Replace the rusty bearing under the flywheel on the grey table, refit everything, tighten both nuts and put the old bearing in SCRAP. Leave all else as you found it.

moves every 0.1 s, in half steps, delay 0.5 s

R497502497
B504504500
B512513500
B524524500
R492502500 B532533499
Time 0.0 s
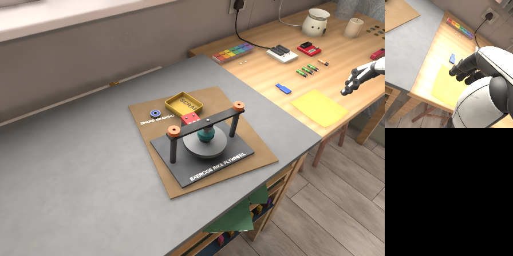C544 R635623406500600500449500586136t521484675i530648677m506649678r482650673l460647646e642524281

R497500500 B536537499
B534535500
B526526500
B515515500
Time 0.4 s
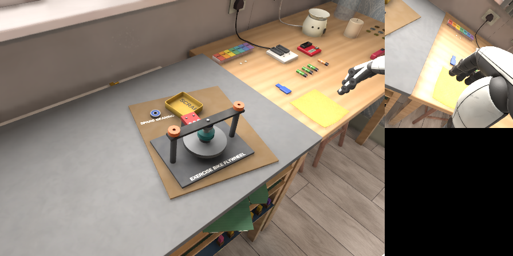C544 R628623408499600500449499586136t521484675i530648677m506649678r482650673l460647646e634524282

hold
hold
hold
hold
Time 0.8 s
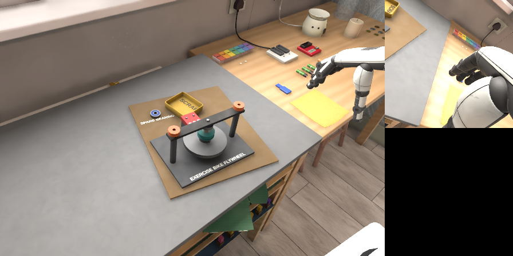C544 R608623413500600500449500586136t521484675i530649677m506649678r482650673l460647646e614524287

hold
hold
hold
hold
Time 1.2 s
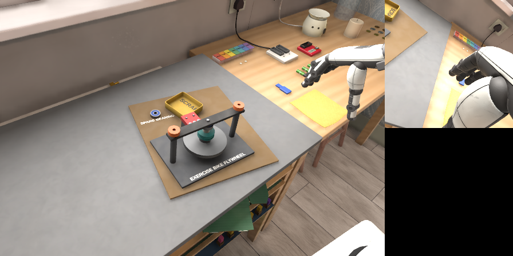C544 R607623414500600500449500586136t521484675i530649677m506649678r482650673l460647646e613524287

Ri501500500r500491501l500499501
Ri502500500m502500500r500454496l502475509
Ri503500500m503500500r502414462l507431500
Rr503423433l510412463
Ri502500500r503459429l507439435
Rr501491459l503477444
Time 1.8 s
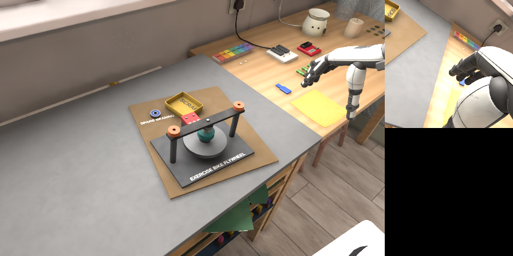C544 R607623414500600500449500586136t521484675i530649677m506649678r482650673l460647646e613524288

Rr501499486l500499472
Rr500500497l501500495
R496500496500502500500t500505501i500492501m500495500r500500498l501501495
R488496495500506500500t500510501i500487501m500489500
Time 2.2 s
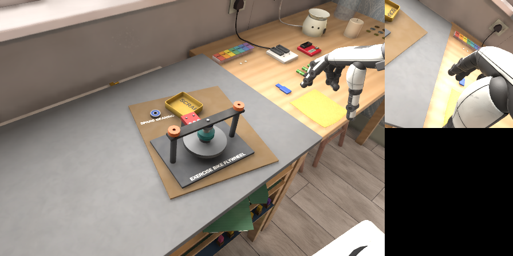C544 R607623414500600500449500586136t521484675i533648677m508649678r484559621l469562630e613524288

R474488493500512500500t500512501i500486500m500488500
R456480489500522500500t500513500i500489500m500488500
R446476486500528500500t500512500i500488500m500488500
R443476486501528499500t500513500i500487500m500488500
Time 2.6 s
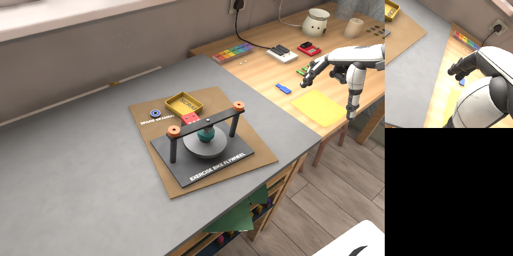C544 R607623414500600500449500586136t521484675i534648677m509649678r486557596l470554588e613524287

R446476488500528500500t500513500i500488500m500488500
R446476488500528500500t500512500i500488500m501488500
R444476487500528500500t500511500i500488500m501488500
R443474486500530500500t500510500i500488500m500488500
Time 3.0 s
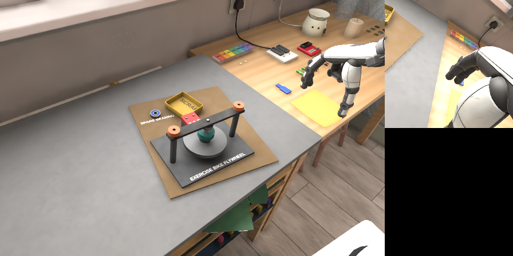C544 R600620412500600500460500592111t522500677i534631678m508634678r486557594l470555585e614525281

R440474486499532501500t500510500i500488500m500488500
R434474486499534501500t500509500i500495500m500488500
R431472486500534500500t500509500i500495500m500495500
R431470486500534500500t500508500m500495500
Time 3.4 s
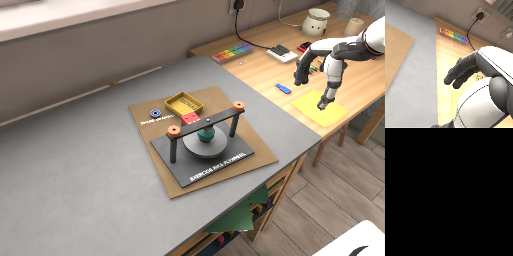C544 R589615410501600500480500598080t522515677i534614678m509619678r486557594l470555585e619526276

R433470485500536500500t500503500m500497500
R431472486500536500500t500499500m500499500
R431474486497536500500t500508499i500495499m500496499r500501498l500500498
R433474485497534500500t500502500i500499500m500499500r500501500l500501500
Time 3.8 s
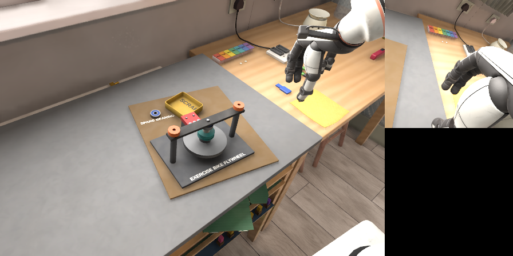C544 R575608408500600500505500600055t522527677i534602678m509604678r486557594l470555585e623526281

R433474485497534500500t500507499i500497499m500496499r500500498l500500499
R433474485497534500500t500497500i500502500m500501500r500500501l500500501
R436476487497532500500
R446480488497528500500l501500501
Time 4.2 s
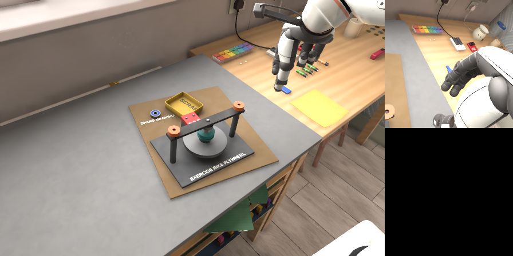C544 R561601406500600502532498595048t522531677i534600678m509601678r486557594l470555585e619524291

R463488490496520502500
R478494494496512502500
hold
R497502497
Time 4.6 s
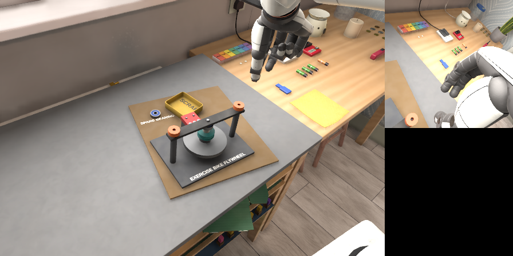C544 R546595403500600502556498583041t522536676i534598677m509598677r486557593l469555584e608524302

hold
hold
hold
hold
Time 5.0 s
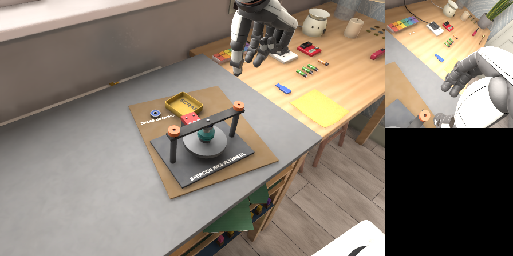C544 R539592402500600501567500575045t521533676i534599678m509600677r486557594l470556585e602525307

R500502494
R501502493
hold
R498500496
hold
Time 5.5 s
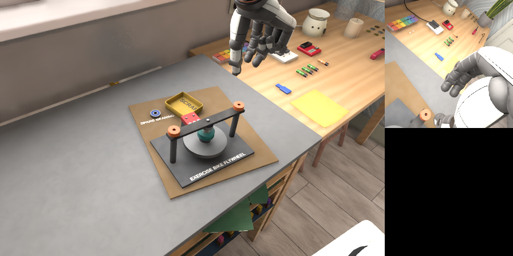C544 R539592402500600500566500575045t521533676i534599678m509600677r486557594l470556585e602525307

hold
R498506496
R498520496e489520512
R498538496e489538512
R500550497e489546512
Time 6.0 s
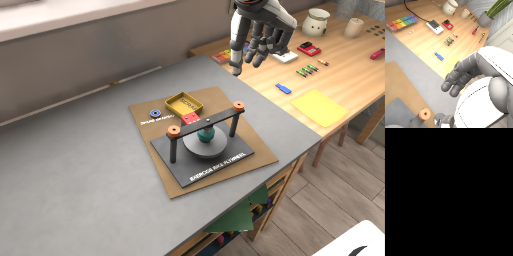C544 R539592402500600500566500575045t521533676i534599678m509600677r486557594l470556585e602525306

R500548497e491544510
R500546497e491544510
R498542496e491544510
R498540496e491544510
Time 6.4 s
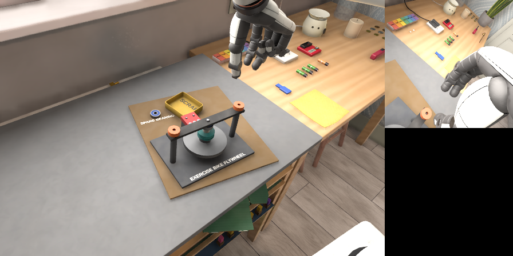C544 R539596402500600500566500575045t521533676i534599678m509600677r486557594l470556585e602529307

R498540496e491544510
R500536497e491544510
R500522497e491536510
hold
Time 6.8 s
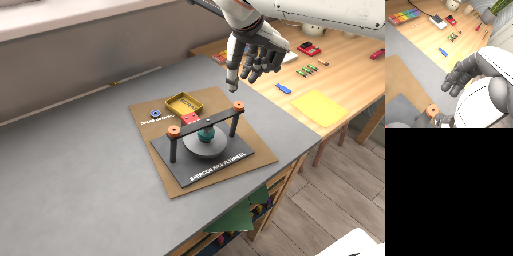C544 R539606402500600500566500575045t521533676i534599678m509600677r486557594l470556585e602538307

hold
hold
hold
hold
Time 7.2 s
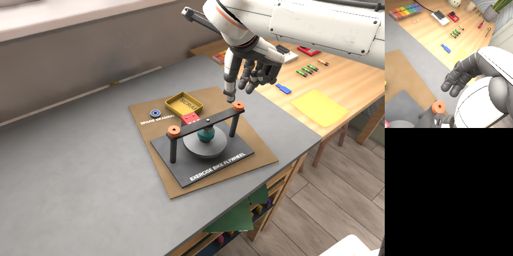C544 R539614402500600500566500575045t521533676i534599678m509600677r486557594l470556585e602546307

R503510494
R505520494501500499500
R507532493
R507542493
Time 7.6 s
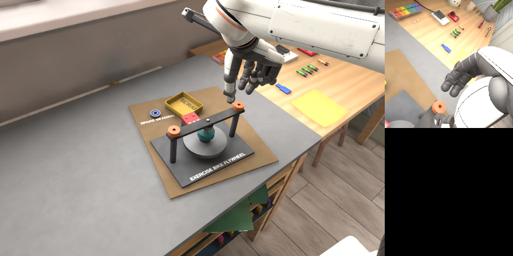C544 R539613402500600500566500575045t521533676i534599678m509600677r486557594l470556585e602547307

R505538494
R501526496
R498512496
hold
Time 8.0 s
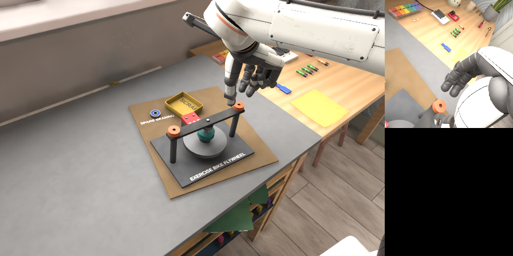C544 R540617401500600500566500575045t521533676i534599678m509600677r486557594l470556585e603546306

R500502497
hold
hold
R498504496
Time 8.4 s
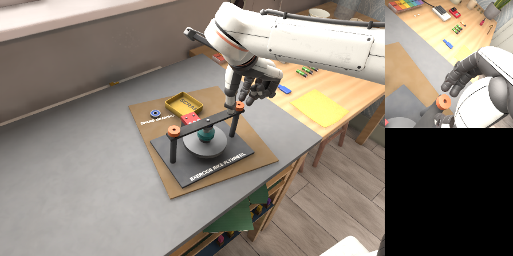C544 R541623401500600500566500575045t521533676i534599678m509600677r486557594l470556585e603546306

R498510496
R500512497
R500500497
Rt500500501
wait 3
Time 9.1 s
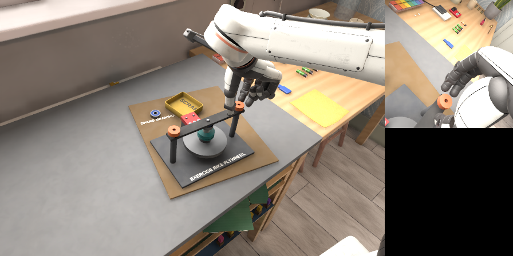C544 R541624401500600500566500575045t521533676i534599678m509600677r486557594l470556585e603546306

hold
Rt500502500
Rt500506500i500497501m500496501
hold
Rt500506499i500496500m500495500
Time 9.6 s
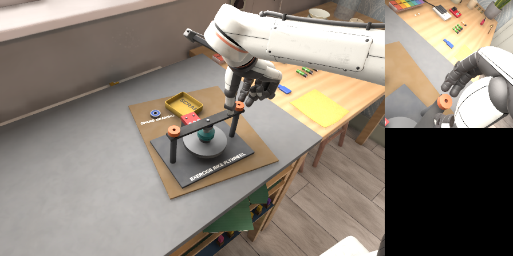C544 R541623401500600500566500575045t522533677i534599678m509600677r486557594l470556585e603546306

Rt500505500i500494500m500494500
Rt500505500i500494500m500494500
R498502496i500495500m500495500
Rt500505500i500498500m500494500
Rt500505500m500494500
Rt500505500m500499500
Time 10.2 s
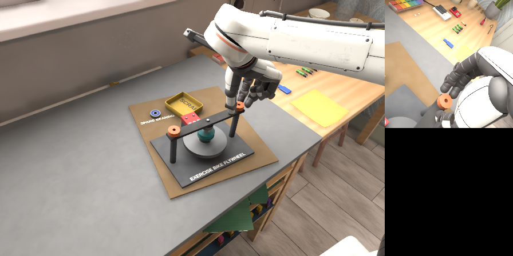C544 R541623401500600500566500575033t522540677i534594678m509594678r486557594l470556585e603546306

Rt500506499
R498504496t500508498i499494499m500494498r500500499
Rt502524492i498486496m499485494r500500496l500500497
Rt504538484i497478492m499477490l501500496
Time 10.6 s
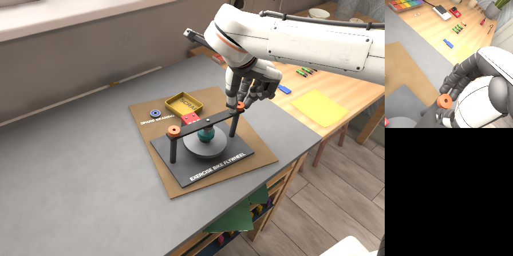C544 R541623401500600500566500575024t522545677i534592679m509588679r486557594l470556585e603546306

Rt505543480i497476491m498476488r500500496
Rr500500496l501501496
Rr500500496
Rm500477489r500501496l501501497
Rr500501496l500501497
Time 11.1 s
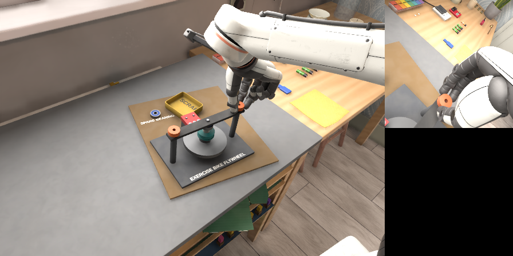C544 R541623401500600500566500575018t522548676i534590678m509587678r486557591l470556582e603546306

R500502497500488500500
R500502497500472500500t503536485i495481493m499480491r500501496l500501497
R500500497500452500500t502533487i495482494m499481492r500501496l500501497
R501500496500436500500t501533487m500482492l500501497
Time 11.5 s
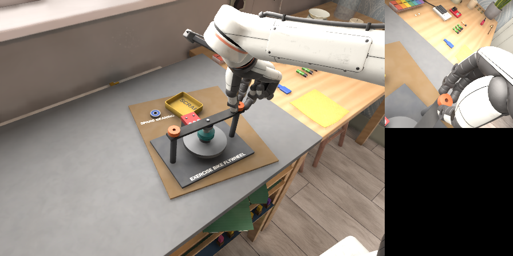C544 R541624401500600500566500575016t522550676i535588678m507586678r486557587l470557578e603546306

R503502497501422501500r499502498l500501498
R503502497501414501500t501540483i496477492m500480491l500501499
R501500496501424501500t501542481i496476491m499479490r499502499
R501502496501438501500r500502499
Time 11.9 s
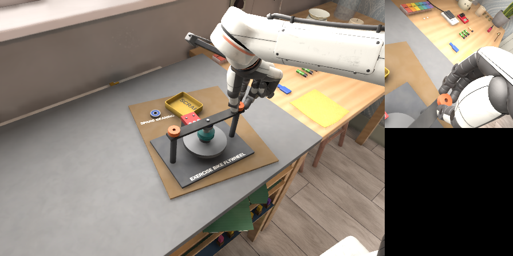C544 R541624401501600500550500587016t524549676i534589678m507585678r486558582l469558574e608546302

R501502496501444501500t500542481
R501500496500446503500
R503500497500450503500
R503500497501452501500
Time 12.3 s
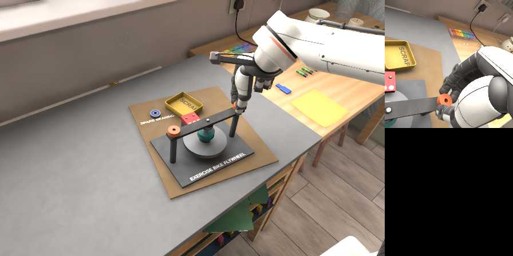C544 R542624401501600499493501600016t524549676i534589678m508585678r486560580l469559572e619546292

R503500497501454501500
R500500497500468503500
R500500497499486501500
Rt499541481
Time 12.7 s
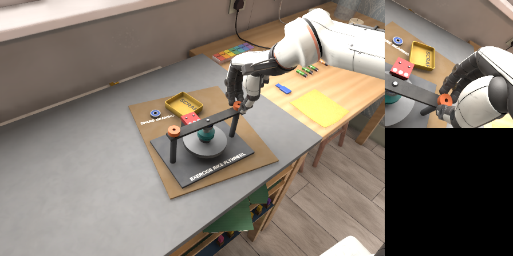C544 R542624401501600500454501589016t524549676i534589678m507585678r486561579l469560572e621546288

hold
Rt499537484i497478492m500481491
Rt499517494i499490497m501491496
Rt501500500i499500500m501500500
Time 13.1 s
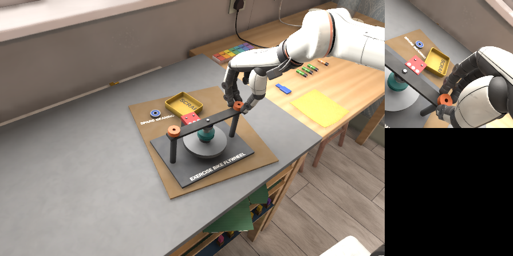C544 R542624401501600500434500575016t524550676i534589678m507585678r486561579l469560572e620546288

R498500496500498500500t500499500i499501500m500501500
R497500497t500499500i499502500m499501500
R496502499500498500500t500499500i500502500m499501500
Rt500497500i500504500m500503500
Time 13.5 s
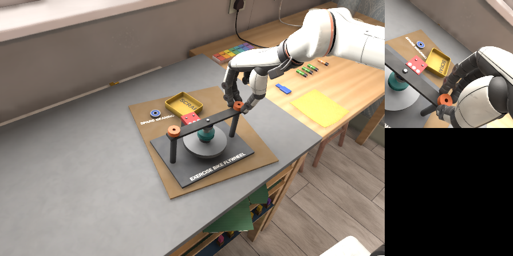C544 R542624401500600500434500575016t523549676i535589678m507585678r486561579l469560572e620546288

R493500502t499489500i500509500m501511500r500497504l501498505
R489500506t498486500r500496506l500498504
R486502509t497489500i500503500m502508500r500499507l501497508
R486502509t499497500r500499504l500499505
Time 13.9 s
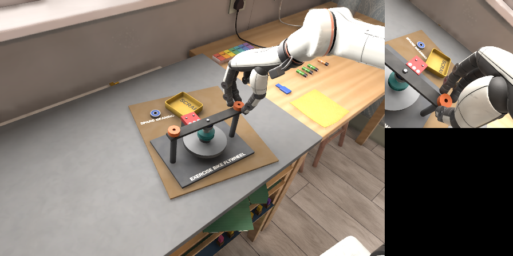C544 R542624401500600500433500574022t524546677i534592678m507587678r486561579l469560572e619546289

R494502519r500500503l500500504
R504500531t500503500r500500503l501500502
R497500536t499506500r500500503l501500502
R480500533t499510499r500500503l501500502
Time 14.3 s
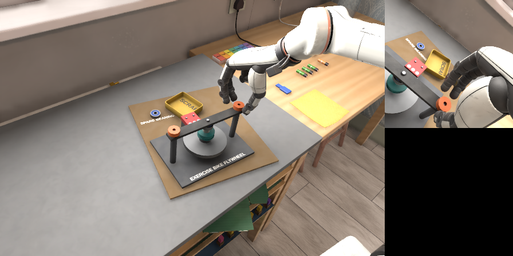C544 R540624403500600500433500574044t522533677i534600678m508598678r486558585l469557577e618546291

R464500519t501512499r500500503l500500502
R456500501t504513498r500500503
R462500476t507509499l501499501
R475504459t508503500r500499502l501499501
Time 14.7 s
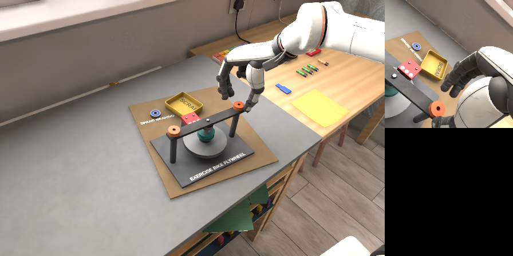C544 R540624409500600500433501574050t520527678i534599678m509599678r486558589l469556582e615545296

R496504453t507497501
R516504458t505493502
R533504473500500500500t501489502
R542502490t497486502
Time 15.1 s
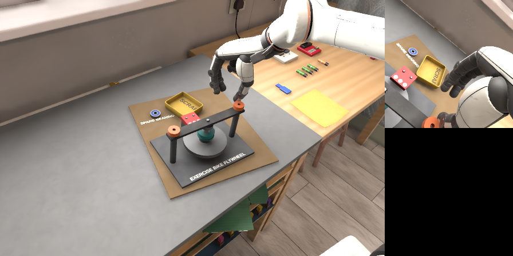C544 R533623411501600500432501574035t518542675i534599678m509599678r486558593l469556584e613545300

R541502494t493486502
R535504486t488488502
R519502482t489495500
R506502487t496501500
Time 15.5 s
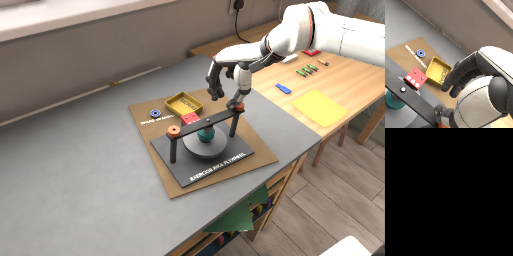C544 R534623404500600500433500574032t530545675i534599678m509599678r486557594l470555585e617545294

Rt499504500
Rt502505500
R498500496
hold
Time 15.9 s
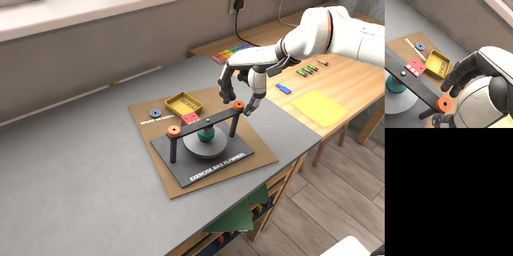C544 R542624402500600500433500574047t522530677i534599678m509599678r486557594l470555585e619546289

hold
R497500494
hold
hold
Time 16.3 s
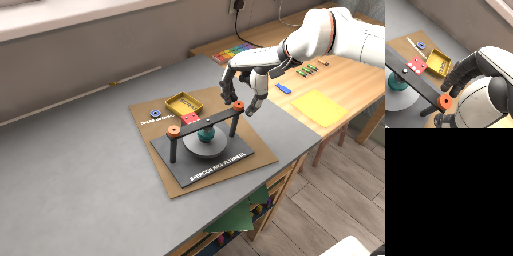C544 R542624402500600500433500574043t521534677i534599678m509599678r486557594l470555585e619546289

hold
R493500505
R488500510
R485500513
R488502513500502500500
R501500523501514501500
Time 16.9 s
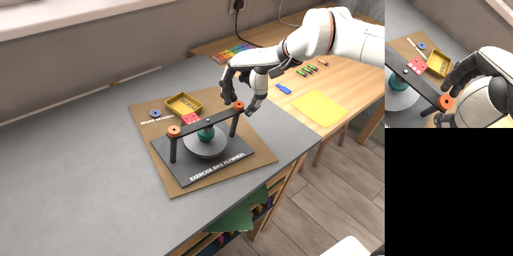C544 R541623401500600500433500574043t521535677i534599678m509599678r486557594l470555585e619546289

R510500534501528501500t500505499
R506502541500534500500t499509498
R490502537501536499500t500511498
R477502525503536500500t502512498
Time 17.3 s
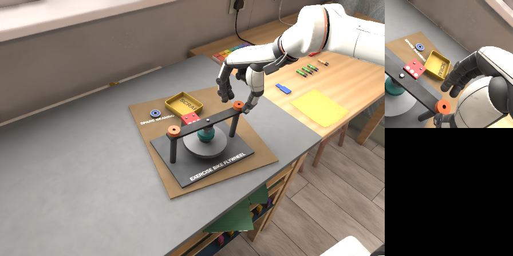C544 R539623405501600500433501574047t522531678i534599678m509599678r486557594l470555585e617545292

R471500508503536500500t505509499
R474500490501536499500t506505500
R479502476501536499500t506500501
R493502464503536500500t505497501
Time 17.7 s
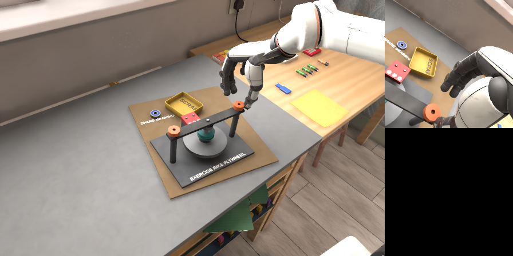C544 R541623413500600499452501588046t517531677i534599678m509599678r486557594l470555585e615545296

R508504459500534500500t503494501
R525504463500520500500t500490502
R535504470t496488502
R528502466t491487502
